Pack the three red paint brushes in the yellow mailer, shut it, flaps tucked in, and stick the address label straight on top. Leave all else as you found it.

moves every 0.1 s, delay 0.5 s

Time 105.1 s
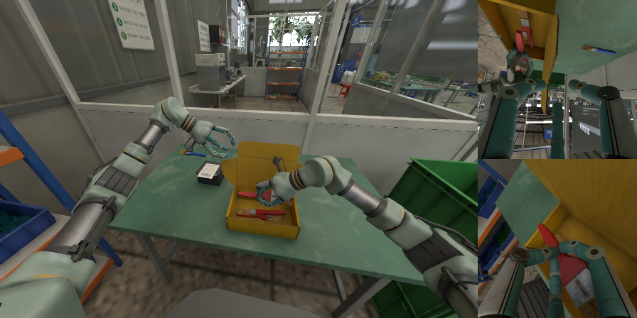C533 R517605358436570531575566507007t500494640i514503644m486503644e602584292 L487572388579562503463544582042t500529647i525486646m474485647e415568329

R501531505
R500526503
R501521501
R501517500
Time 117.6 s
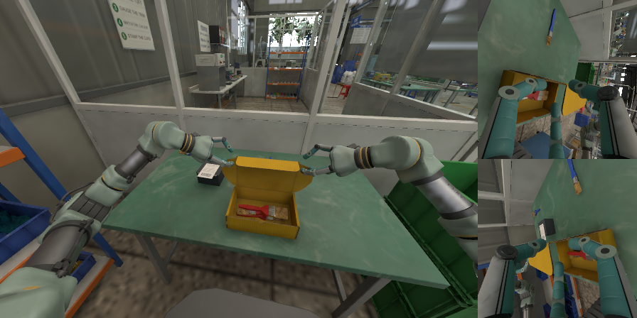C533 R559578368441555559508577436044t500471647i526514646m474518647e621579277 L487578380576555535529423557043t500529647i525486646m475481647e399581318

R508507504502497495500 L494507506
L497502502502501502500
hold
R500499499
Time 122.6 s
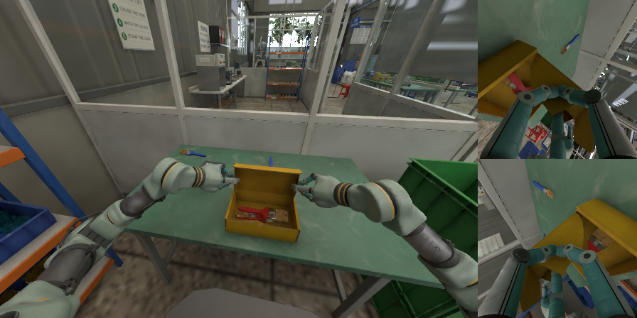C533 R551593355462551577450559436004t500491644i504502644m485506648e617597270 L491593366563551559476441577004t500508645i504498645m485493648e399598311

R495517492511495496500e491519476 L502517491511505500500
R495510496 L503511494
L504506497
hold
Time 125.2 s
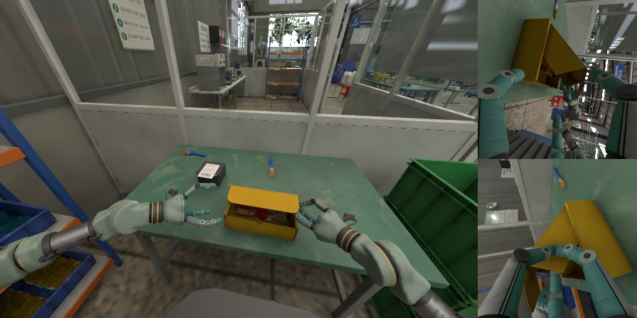C533 R550607345455526586463582456004t500491645i504502644m484505648e617616242 L474603344589527537501419558115t500566646i557467647m443467647e366585279

L535481537491506507500
L539490531492506507500
L542498526492505507500
L546504523492505507500
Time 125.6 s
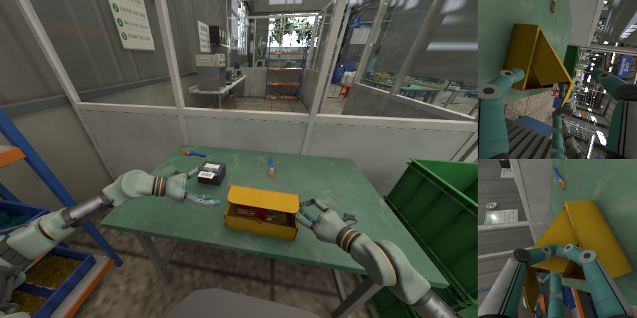C533 R550607345456526586463582456004t500491645i504501644m484505648e617616243 L475594354591532525510423563115t500566646i557467647m443467647e374586293

L548509520493505507500
L549513517493505507500
L549515516494505508500
L548516515494504508500
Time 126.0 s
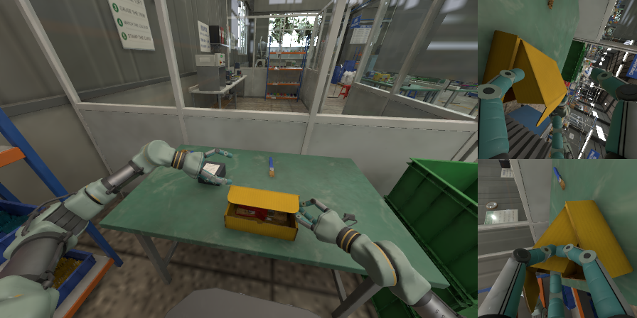C533 R550607345456526586463582456004t500491645i504501644m484505648e617616242 L487586369590542511523433571115t500566646i557467647m443467647e390582312

L546516513495504507500
L544517512495504507500
L539518509496503506500
L534518506496503505500
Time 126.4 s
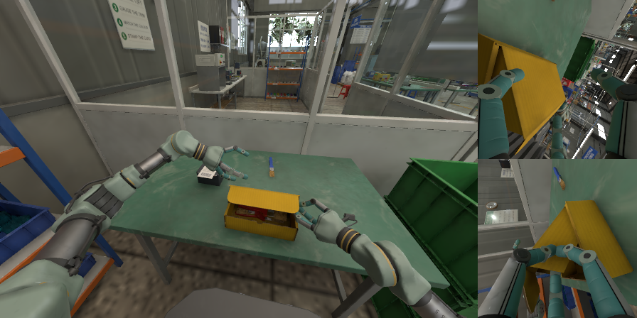C533 R550607345456526586463582456004t500491645i504501644m484505648e617616242 L502589376587549501532441574115t500566646i557467647m443467647e407578323

L524519501
L515517497499501502500
L507516494
Rt500503499i495498498m512497495 L504514493
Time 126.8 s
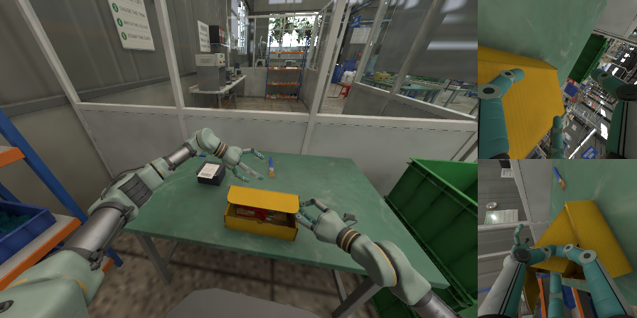C533 R550607345455526586463582456004t500491645i504502644m484505648e616616242 L517595381583556493541449576115t500566646i557467647m443467647e424575331

Rt500499500i499501500m508500497 L502512493
L502511494
Rt500504498i496499498m512497494 L501508495
Rt500507497i492497496m515495492 L500505496
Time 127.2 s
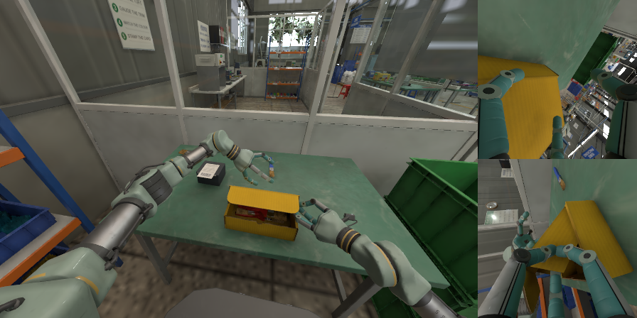C533 R550607345455526586463582456004t500491645i504502644m484505648e616616242 L526601382580559489545454577115t500566646i557467647m443467647e436574333

R500500499t500507497i492496495 L500502497
hold
hold
hold
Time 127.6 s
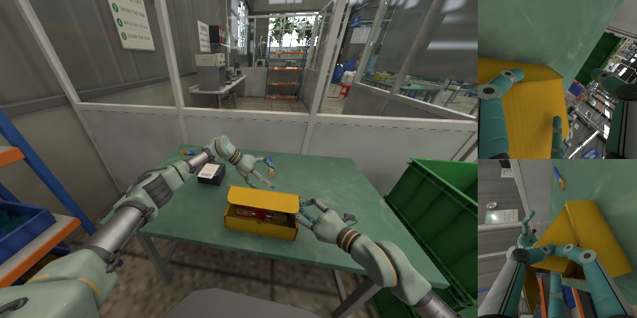C533 R550607345455526586463582456005t500489646i504502644m484505648e616616242 L527606380579560489545454577115t500566646i557467647m443467647e436577332

Ri493497496m514496493
R499500499t500493502i505504502m502502498
Rt500474504i529518505m480515501
Rt500454502i540524504m467523500
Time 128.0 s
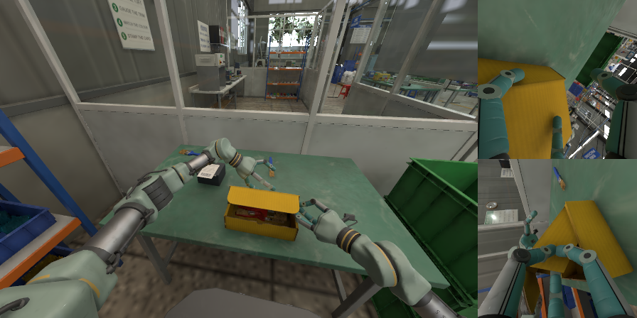C533 R550607345455526586463582456004t500491645i504501644m485505648e616616242 L527608380579560489545454577115t500566646i557467647m443467647e436578332

Rt500462500i540524500m466522499
R499498499t500474498i526515498
Rt500489498
hold
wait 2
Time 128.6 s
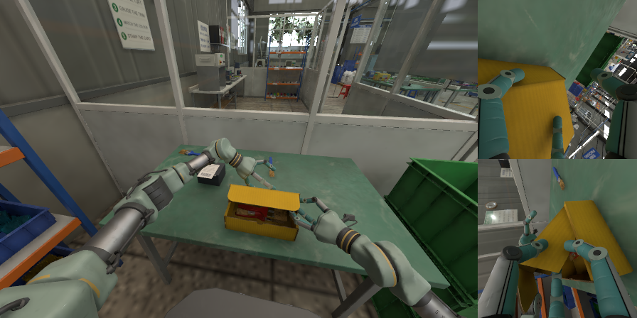C533 R550607345455526586463582456033t500475648i518510648m476512648e616616242 L527608380579560489545454577115t500566646i557467647m443468646e436578332

hold
hold
Lm500498500
R498498499
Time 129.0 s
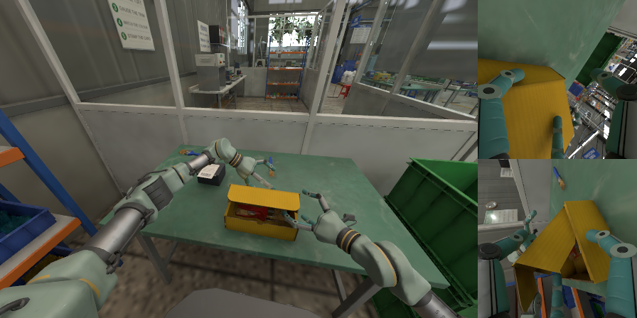C533 R550607344455526585463582456103t500440647i551530647m448530646e616616242 L527608380579560489545454577115t500566646i557467647m443468646e436578332

R497498498
R495498498
R495498496500499500500
R496497486500495500500
R499495475500489500500
R504493465500484500500
R510492462500482500500
R517493468500485500500e543441476 Lm500497500
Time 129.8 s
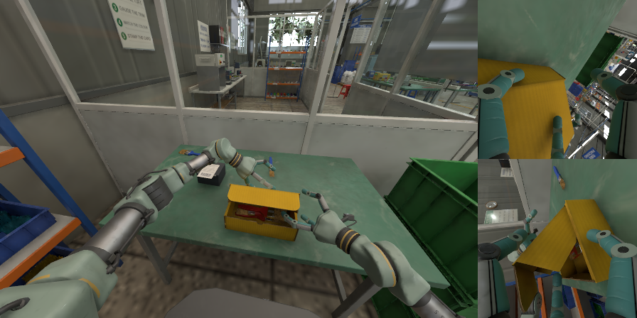C533 R549607344455526585463582456104t500440646i552530647m448530646e616616242 L527608380579560489545454577115t500566646i557467647m443468646e436578332

R523493477500489500500e538437481
R527494484500492500500
R526490487498493501500
R516481487491494502500
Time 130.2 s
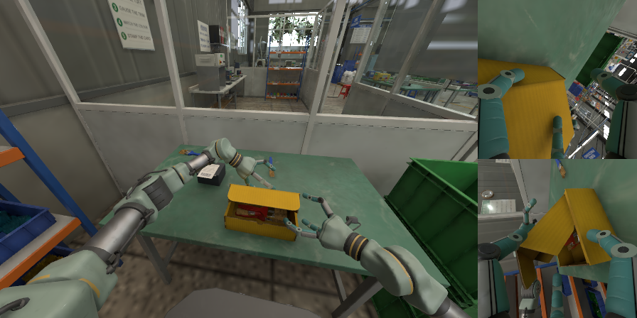C533 R549606337446526580469582452104t500440646i552530647m448530646e621611238 L527608380579560489545454577115t500566646i557467647m443468647e436578332

R502472486484494504500
R484466486479494504500
R471467486477495504500
R465473487477496503500
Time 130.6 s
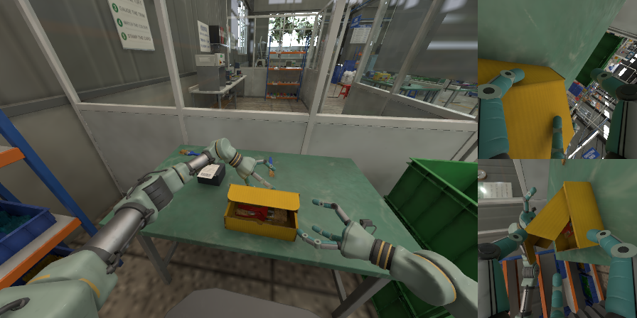C533 R555605329436526572476582448104t500440646i552530647m448530646e634592230 L527608380579560489545455577115t500566646i557467647m443467647e436578332

R463479488478498502500 Lm501497500
R462484488480499501500e491500544
R461486488480499500500
R460488488481499499500
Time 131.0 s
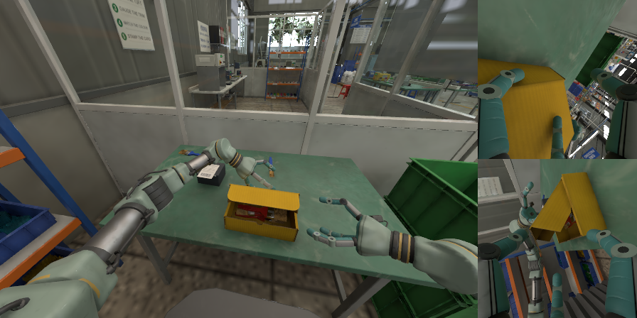C533 R556597325430535562476571434104t500440646i552530647m448530646e639579230 L527608380579560489545455577115t500566646i557467647m443467647e436578332

R460488488481500499500
R459489487481500498500
R459489487481501497500
R458489487481501497500
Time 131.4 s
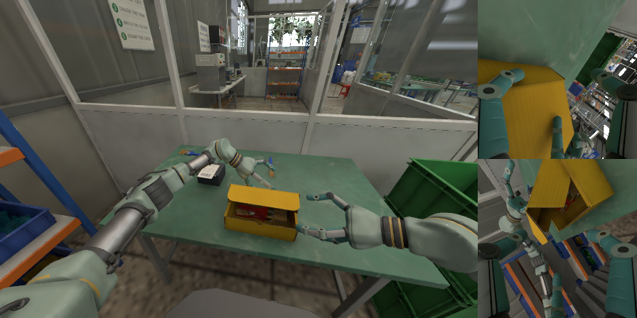C533 R545591321428547551477552418104t500440646i552530647m448530646e637578241 L527608380579560489545455577115t500566646i557467647m443467647e436578332

R458490487481502496500
R458491489481502496500
R460494493483502496500
R466498498486502496500
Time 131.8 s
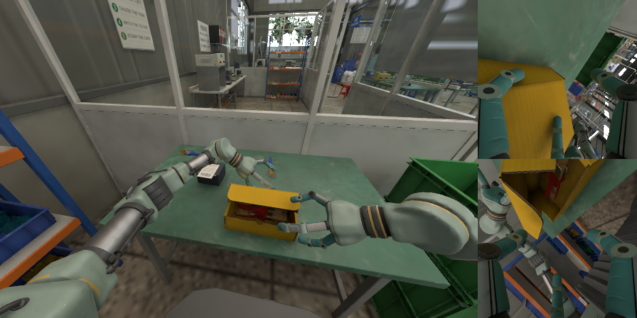C533 R532587317428557539477534409104t500440646i552530647m448530646e632577258 L527607380579560489545455577115t500566646i557467647m443467647e436578332

R474502502490502497500
R484506505
R491507507
R496507507
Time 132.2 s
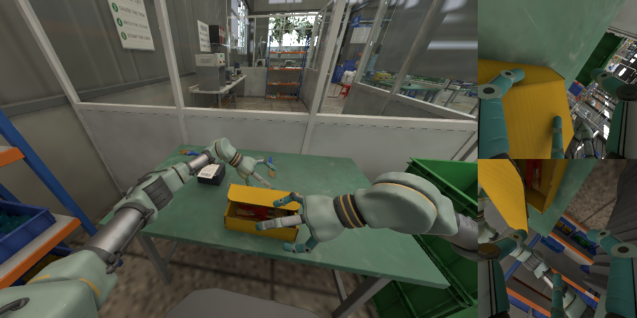C533 R519585313431567527476514404104t500440646i552530647m448530646e623573276 L527607379579560489545455577115t500566646i557467647m443467647e436578332

R498505506 Lm502497500
hold
hold
R499499499
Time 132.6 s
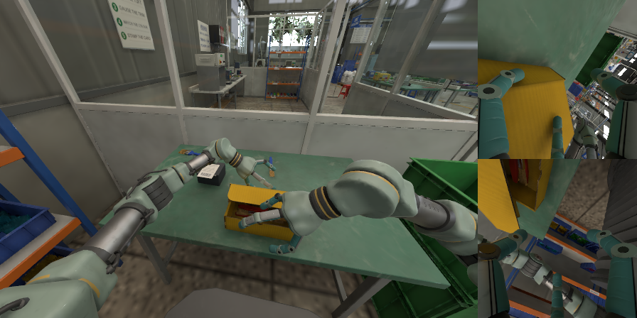C533 R511586313434572521475504403104t500440646i552530647m448530646e613571287 L528607379579560489545455577115t500566646i557467647m443467647e436578331

hold
hold
R500499501 L499500498500501500500
R501501503 L500501498499502500500
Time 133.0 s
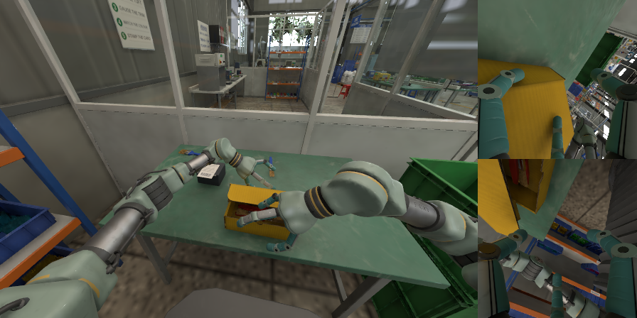C533 R511588315434572521475504403104t500440646i552530647m448530646e612572288 L527607379579560489545455577115t500566646i557467647m443467647e436578331

R503505506 L500501497499503500500
R503510508501501500500 L500502496500503500500
R502515507502502499500 L500501496503503500500
R500519504 L500500495506502499500m503496500
R499521502503503499500 L500500494509501499500
R499522502503503499500t500497500 L499501494510500499500m503494500
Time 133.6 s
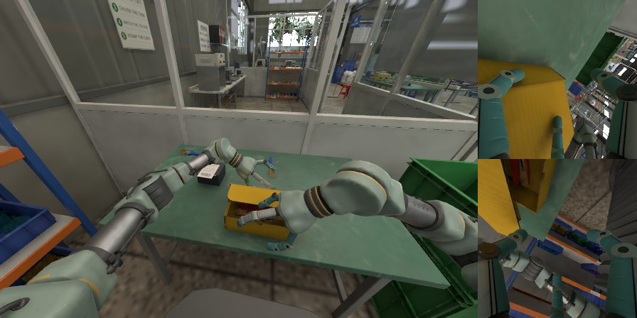C533 R511588316434572521475505403104t500440646i552530647m448530646e612572288 L527608379579560488546455577115t500566646i557467647m443468647e436578332

R499523504503503499500t500496500 L499501493511500499500m503493500
R500522505503503499500t500495500 L499502493511501498500m503492500
R500522506t500494500 L500502493512501498500m503491500
R500522507503503499500t500493500 L499503493512501498500m503490500
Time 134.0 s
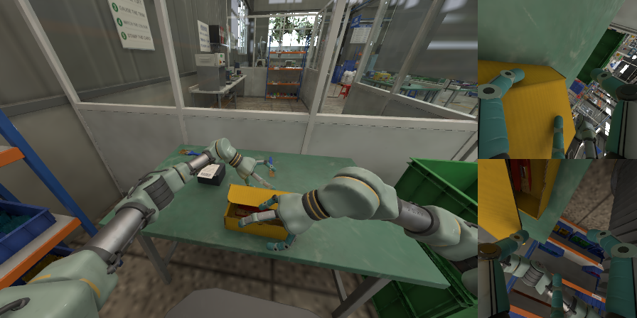C533 R511593319435572523473506404102t500442647i552530647m448530646e612575287 L527608379579559487547453575114t500566646i557467647m443470647e437578332

R500520508503503498500 L499501494513500498500m503491500
R499519510504504498500 L498500494513500498500m503492500
R499517510505505497500t500495499 L498501493513500498500
R499518509505505498500t500494499 L499501493514501498500
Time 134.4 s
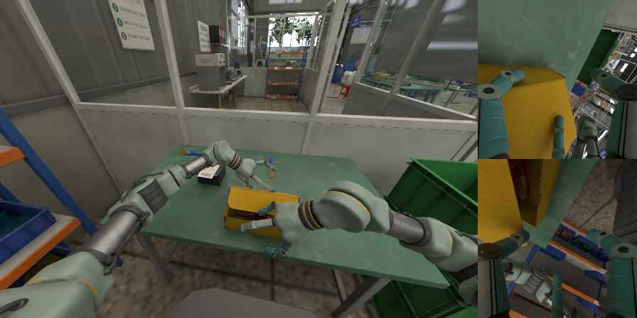C533 R511601320436572527470509405102t500443647i552530647m448530646e613580285 L527607378581559493546445570114t500566646i557467647m443471647e432580331

R498518506505505497500e496509499 L499502492515501497500
R498519503504504498500t500492499e497509498 L499503492516501497500m502491499
R498518500503503498500e497509498 L498504492516500497500
R499518499502503498500t500491499 L498505493515500498500
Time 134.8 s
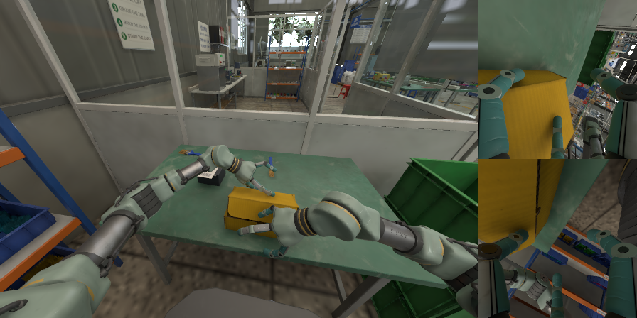C533 R511607322438572531468512406103t500441647i552530647m448530646e612584284 L527608377582557500544436563115t500566646i556467647m443468647e428583329

R499516500 L499506494512500499500m501487499
R500511501t500491500 Lm500485499
R501507501500501500500t500490500 L501508496506501501500m499484499
L502508497504501501500
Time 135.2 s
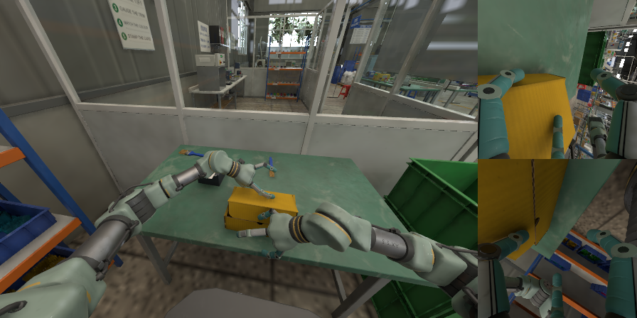C533 R511614325442572538463519409102t500442646i552530647m448530646e611588284 L527608375584553509542425551113t500566646i556467647m444470647e423587327

Lm498481499
Rt500490499 Lm498479498
Rt500490499 Lm497477498
Rt500489499 Lm497476498
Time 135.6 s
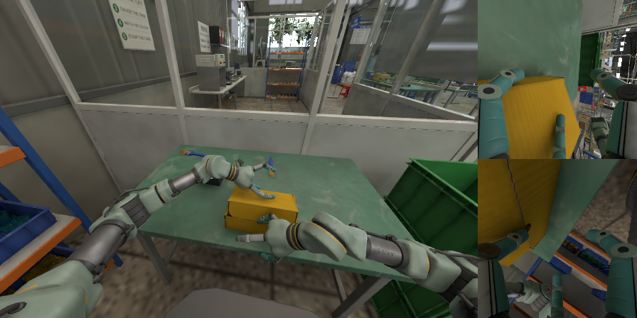C533 R511618325444572541462522410103t500442646i552530647m448530646e610591284 L526607375586550515539419544112t500566646i556467647m444475647e420589325

L502507498500500502500m497475497
R501501503 L501506499495501503500m496473497
R501500504t500489499 L501506501491501504500m496472496
R501499505 L501505501489501505500m496472495
R500495505t500491499 L500501501490501504500m497477494
R501493505 L499500499492501504500m497481495
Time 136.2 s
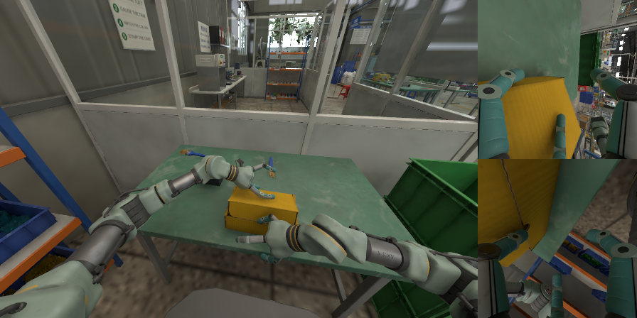C533 R511618324444571542462522410103t500441647i552530647m448530646e610591283 L526607375586549515539418542112t500566646i556467647m444476647e420590325

R501493504t500492499 Lm499483496
R501494504 L499502496500501501500m498488497
L499502495504501500500m498490497
R500497502t500493498 L498503494507501500500m498492498
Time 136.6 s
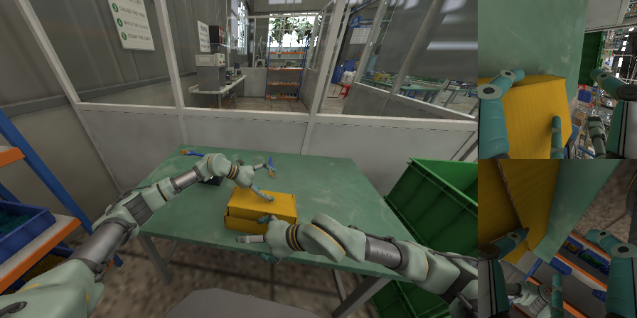C533 R511619325444572541462521410105t500438647i552530647m448530646e609591283 L526608375585552510541424550116t500566646i556467647m443464647e422588326

L498504493509501499500m499493498
R500498500 L499504493511501499500i500499500m499493499
R500499500t500493499 L499505493512500498500m501491499
R500499500 L500506493514500499500m501491499
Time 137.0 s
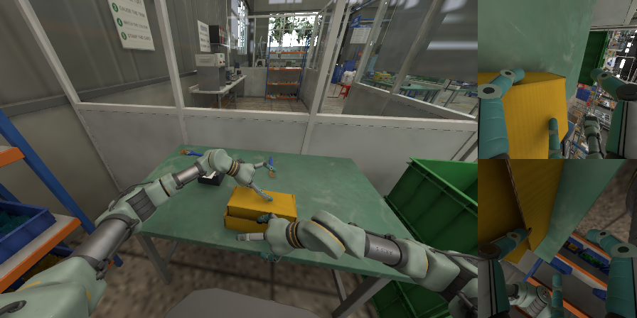C533 R511618325444572540462520410105t500438647i552530647m448530646e610591283 L526608375584555506543429556119t500566646i557468647m443457645e424586327

R500499500 L500506493513500499500m500492499
R500498500t500494499 L501507493511500499500m500492500
L501506495508500499500m500492500
Li499498500
